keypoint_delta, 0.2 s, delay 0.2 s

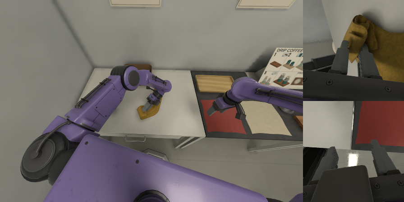R 359 515 250, 0 100 0, 97 0 23, 64. L -46 638 326, -63 57 -53, 44 82 36, 21. Base. Head 17 58. Camera 1474, 0 85 53, 100 0 0

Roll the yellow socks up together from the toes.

R499499500 L514486512503506504496495498 B500500500 E499500
